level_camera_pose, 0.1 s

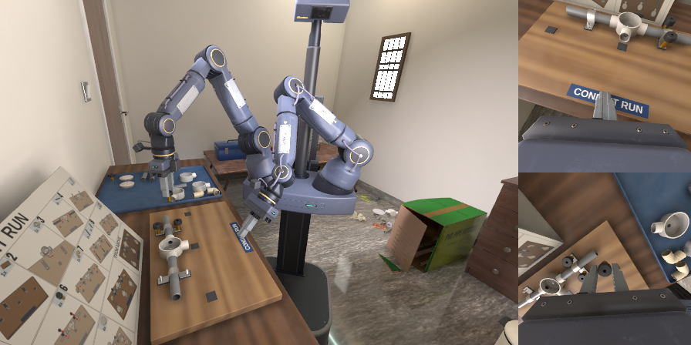R -291 355 707, 1 100 0, 10 -1 99, 25. L -34 442 609, -56 73 -39, -58 -1 82, 0. Base. Camera 478, 1 36 93, 100 -4 0
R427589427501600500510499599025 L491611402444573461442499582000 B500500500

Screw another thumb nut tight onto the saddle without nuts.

R433588416500600500494500600000 L493615403448577463442500581000
